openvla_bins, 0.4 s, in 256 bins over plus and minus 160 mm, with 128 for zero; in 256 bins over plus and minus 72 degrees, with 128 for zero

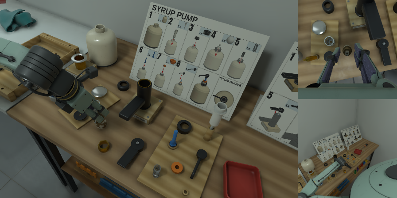R -161 35 645, 23 39 89, 75 51 -42, 40. Camera 589, 5 -68 -73

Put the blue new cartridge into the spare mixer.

121 84 93 129 126 127 86
